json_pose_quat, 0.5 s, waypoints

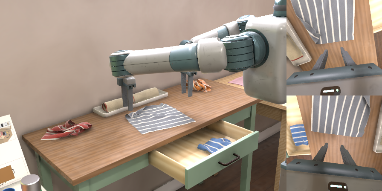R 649 -130 972, 0 0 -100, 97 -23 -1, 54. L 723 229 972, 0 0 -100, -97 24 0, 55. Base. Camera -589 1182 1622, 73 -59 -34, -64 -77 -4
{"right": {"position": [0.649, -0.130, 0.972], "rotation": [0.003, -0.784, -0.621, 0.001], "gripper": 0.054}, "left": {"position": [0.723, 0.229, 0.972], "rotation": [0.000, 0.618, -0.786, 0.002], "gripper": 0.055}, "base": [0.000, 0.000, 0.000]}

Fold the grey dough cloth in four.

{"right": {"position": [0.676, -0.072, 0.910], "rotation": [0.000, -0.781, -0.624, -0.002]}, "left": {"position": [0.747, 0.181, 0.910], "rotation": [0.000, 0.614, -0.789, -0.002]}}
